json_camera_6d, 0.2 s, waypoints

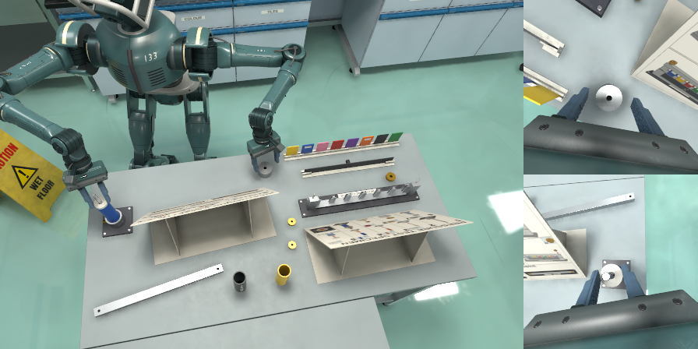R -500 83 1072, 17 83 54, -92 33 -22, 38. L 17 -40 1276, 9 68 73, -88 40 -26, 76. Base. Camera 1170, 3 -48 -88
{"right": {"position": [-0.500, 0.083, 1.072], "rotation": [0.358, 0.456, -0.814, -0.918, 0.331, -0.219], "gripper": 0.038}, "left": {"position": [0.017, -0.040, 1.276], "rotation": [0.462, 0.621, -0.633, -0.882, 0.395, -0.256], "gripper": 0.076}, "base": [0.000, 0.000, 0.000]}

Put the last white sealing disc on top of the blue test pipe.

{"right": {"position": [-0.500, 0.084, 1.074], "rotation": [0.359, 0.455, -0.815, -0.918, 0.331, -0.219], "gripper": 0.055}, "left": {"position": [0.017, -0.040, 1.277], "rotation": [0.450, 0.625, -0.637, -0.888, 0.386, -0.249], "gripper": 0.076}, "base": [0.000, 0.000, 0.000]}
